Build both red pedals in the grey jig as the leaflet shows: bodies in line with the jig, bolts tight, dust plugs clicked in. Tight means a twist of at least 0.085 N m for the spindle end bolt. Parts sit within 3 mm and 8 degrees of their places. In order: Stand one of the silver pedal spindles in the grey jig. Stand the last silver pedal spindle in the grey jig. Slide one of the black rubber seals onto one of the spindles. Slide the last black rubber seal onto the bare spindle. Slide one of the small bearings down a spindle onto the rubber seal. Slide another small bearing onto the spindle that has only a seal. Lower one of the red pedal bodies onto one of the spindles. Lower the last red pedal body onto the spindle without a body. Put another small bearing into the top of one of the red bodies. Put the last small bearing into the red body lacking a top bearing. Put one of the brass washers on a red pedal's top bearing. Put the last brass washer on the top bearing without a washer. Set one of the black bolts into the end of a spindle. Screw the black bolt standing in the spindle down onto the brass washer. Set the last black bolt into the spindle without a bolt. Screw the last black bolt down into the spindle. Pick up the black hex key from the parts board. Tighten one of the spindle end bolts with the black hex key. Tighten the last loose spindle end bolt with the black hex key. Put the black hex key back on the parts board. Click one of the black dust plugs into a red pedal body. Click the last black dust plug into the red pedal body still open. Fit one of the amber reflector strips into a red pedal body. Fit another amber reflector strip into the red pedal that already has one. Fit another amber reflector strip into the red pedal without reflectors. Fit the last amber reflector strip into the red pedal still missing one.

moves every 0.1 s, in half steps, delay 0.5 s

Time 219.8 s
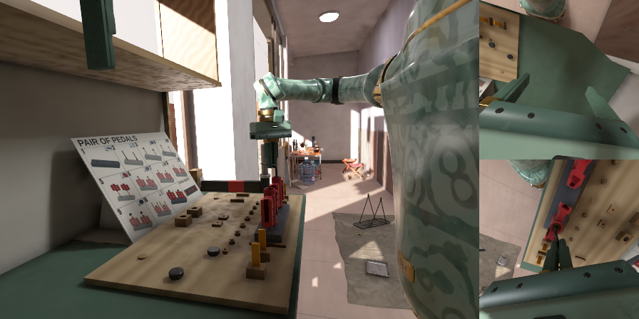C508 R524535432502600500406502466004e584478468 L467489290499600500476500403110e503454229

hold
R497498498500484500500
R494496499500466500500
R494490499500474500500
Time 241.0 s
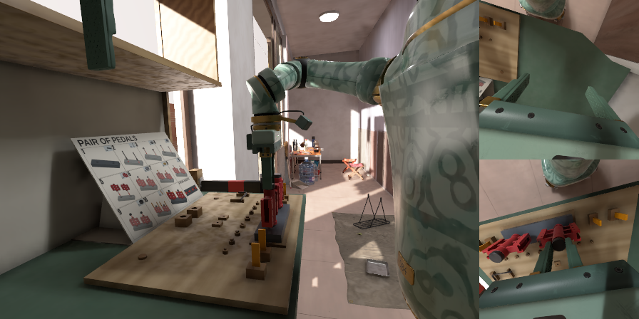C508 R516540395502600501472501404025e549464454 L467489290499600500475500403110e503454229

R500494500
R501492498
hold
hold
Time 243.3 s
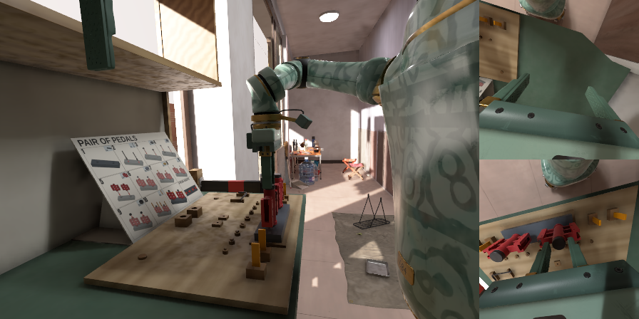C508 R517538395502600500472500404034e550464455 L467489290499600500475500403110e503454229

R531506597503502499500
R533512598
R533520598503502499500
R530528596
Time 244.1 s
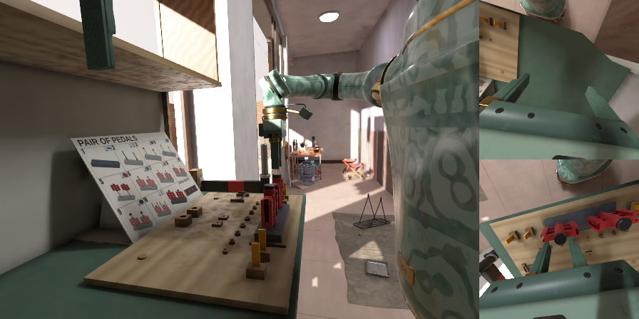C508 R527534428501600499471499404034e586476468 L467489290499600500476500403110e503454229

R502530508
hold
R500502500
hold
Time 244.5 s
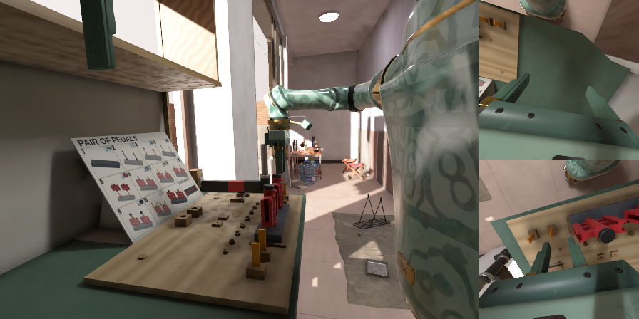C508 R532543446502600498470498405034e600485468 L467489290499600500476500403110e503454229

hold
R500512500500498500484
R500524500500496500500
R500526500
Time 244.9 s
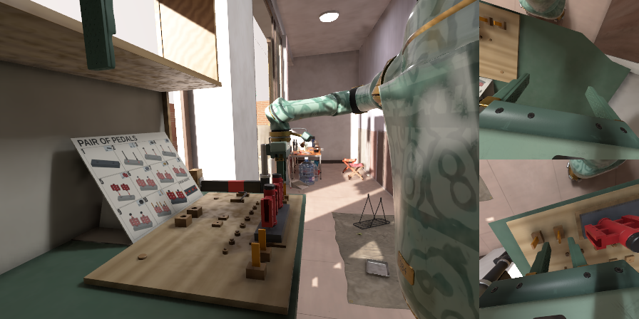C508 R534550450502600499470500405034e601486468 L467489290499600500476500403110e503454229

R501522498
R503514499
hold
hold
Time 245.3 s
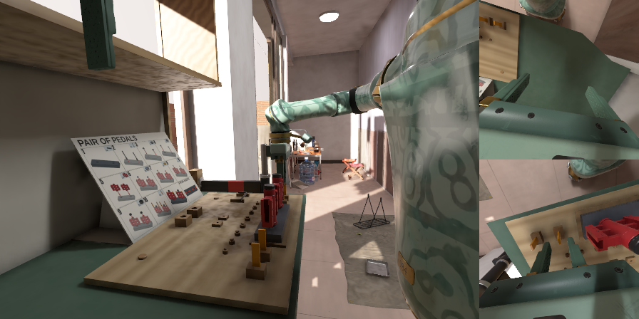C508 R534552450502600499471500404019e601486468 L467489290499600500475500403110e503454229

R500498500
R500498500499500502482
hold
hold
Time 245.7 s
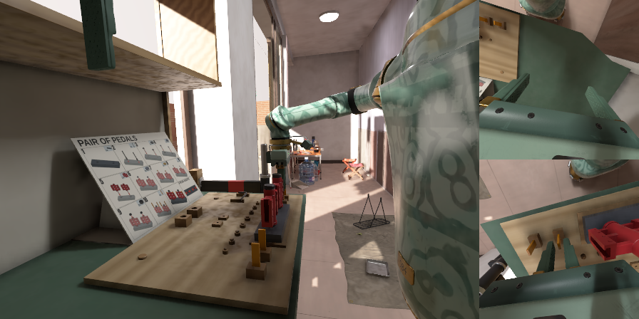C508 R534556450502600499471500404018e600486468 L467489290499600500475500403110e503454229

hold
R500496500
R501482498
R501464498
R499438494
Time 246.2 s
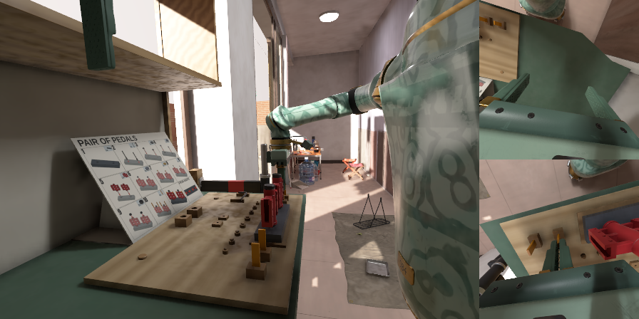C508 R534556450501600498471499404004e601486468 L467489290499600500475500403110e503454229

R497416489
R493404477
R489404460501498498500
R482416442
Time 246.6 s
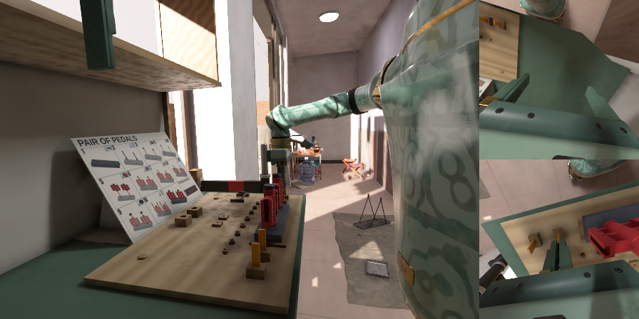C508 R534555450501600499471499404004e601486468 L467489290499600500476500403110e503454229

R477430424
R473450410
R472472402e424444493
R471500407
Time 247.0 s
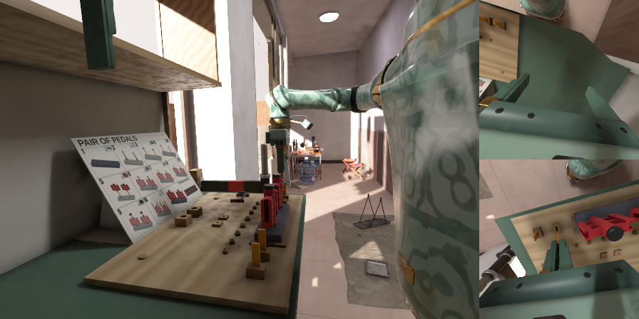C508 R533538447501600499471499404004e601485468 L467489290499600500476500403110e503454229

R475524419497498501500
R486536447
R496534476
R500522493
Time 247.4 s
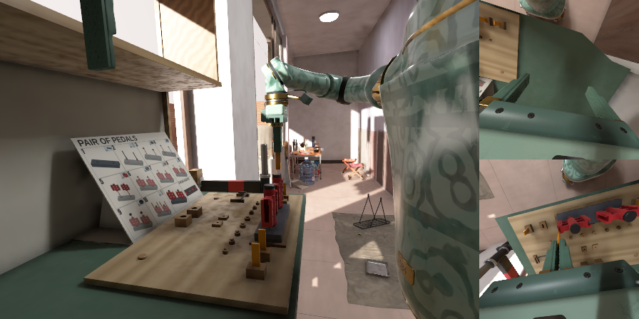C508 R528523433501600500472501404004e589476468 L467489290499600500476500403110e503454229

hold
hold
hold
R502506501501500498500
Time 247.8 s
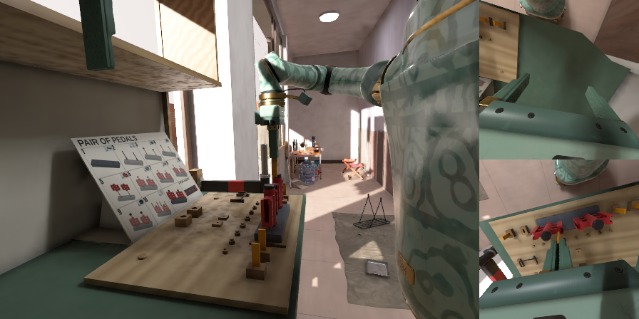C508 R523526416502600500473501404004e574469466 L467489290499600500475500403110e503454229

R502514501
R500516500
R500512500
R500506500
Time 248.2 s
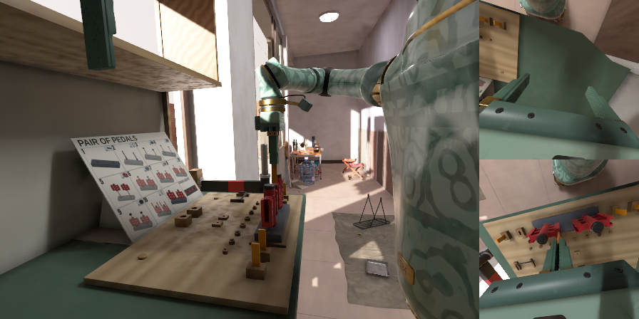C508 R523529416501600500473500404004e574471466 L467489290499600500475500403110e503454229

hold
hold
R501512498500500500507
R500528500
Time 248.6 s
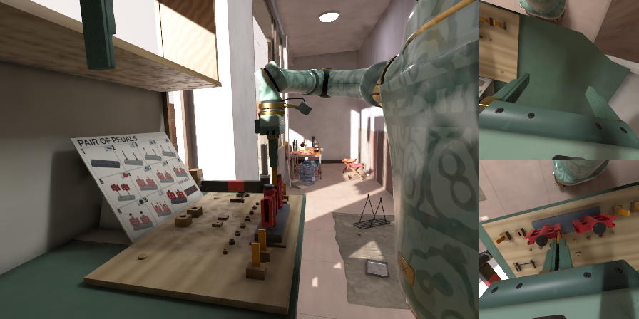C508 R523532416502600500473501404004e573471466 L467489290499600500476500403110e503454229

R502540501
R502544501
R500534500
R501522498
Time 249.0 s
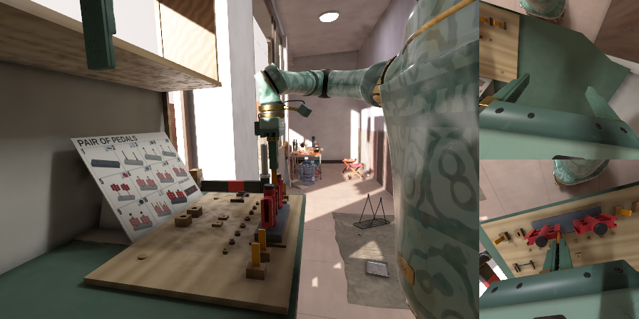C508 R523532416502600500473501404004e573472466 L467489290499600500476500403110e503454229

hold
hold
hold
R500500500500500500514
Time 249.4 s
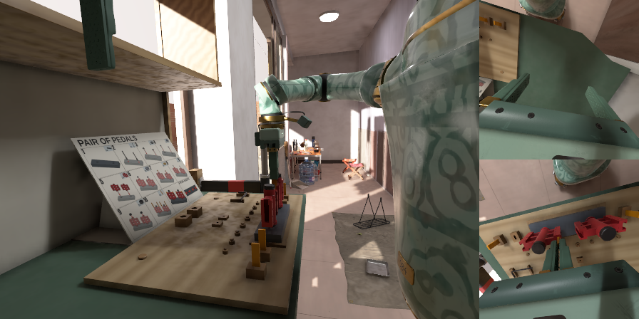C508 R523540416503600500473501404004e572475466 L467489290499600500475500403110e503454229

hold
hold
hold
R502490501
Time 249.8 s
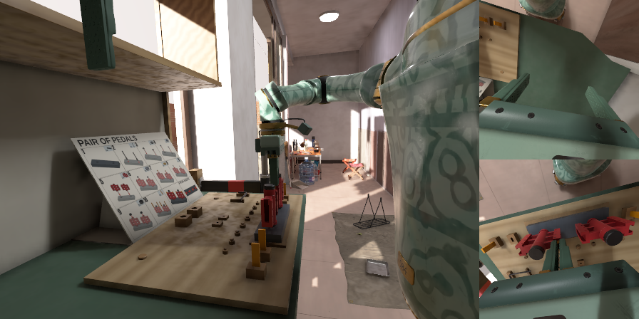C508 R523543416502600500473501404004e571476466 L467489290499600500475500403110e503454229

R502476501
R502464504
R505458510
R510464532500502500500
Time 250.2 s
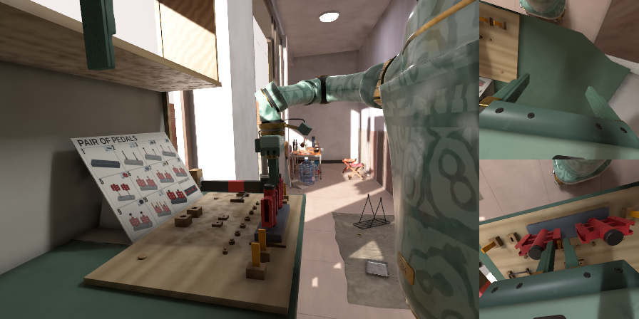C508 R523543416502600500473501404018e571476466 L467489290499600500475500403110e503454229

R518484561
R526502582
R532510593
R532516596501502498500
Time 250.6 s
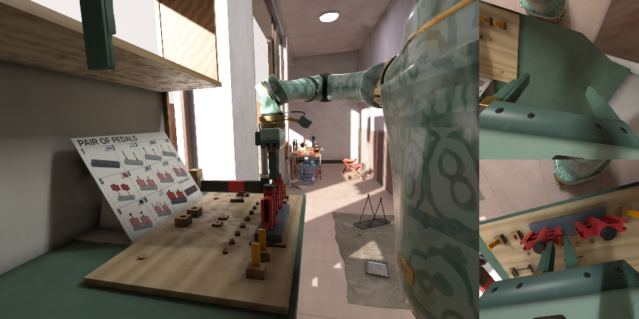C508 R523538416502600500473501404018e572475466 L467489290499600500475500403110e503454229

R530520596
R530522596502502501500
R531524597
R529530586502502501500
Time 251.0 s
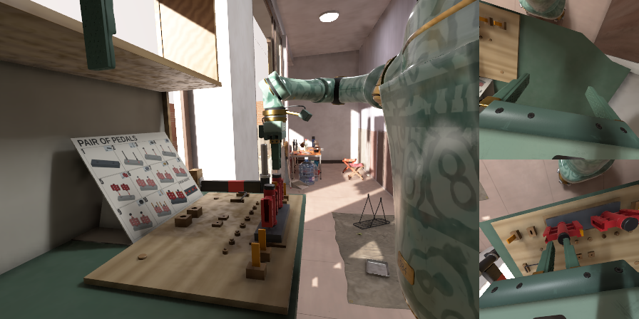C508 R527535430502600499472500404018e585478468 L467489290499600500475500403110e503454229

R524540571503502499500
R516542550
R507538526
R503528507
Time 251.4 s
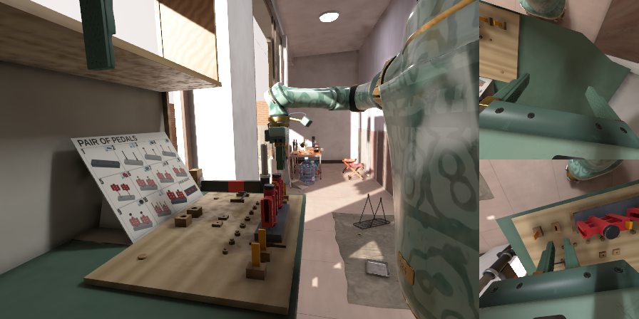C508 R533540450502600498471499404018e601485468 L467489290499600500475500403110e503454229

R500512500
hold
hold
hold
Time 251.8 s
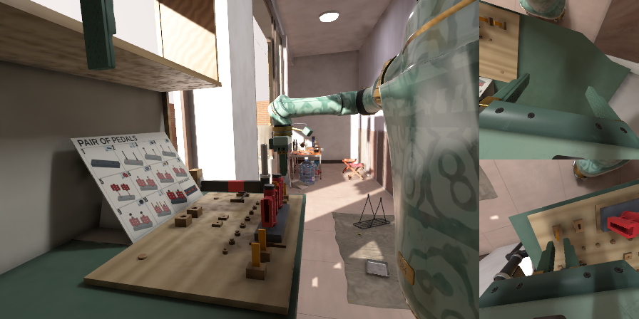C508 R538548464502600499470499405018e608487466 L467489290499600500476500403110e503454229

R500512500
R500522500500498500500
R502526501
R502522501
hold
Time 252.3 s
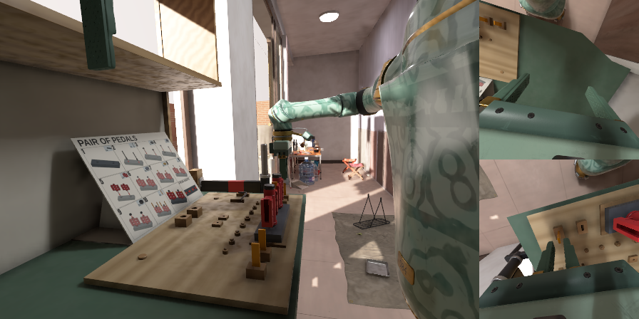C508 R538550464502600499470500405018e608488466 L467489290499600500475500403110e503454229

R500502500
hold
hold
hold
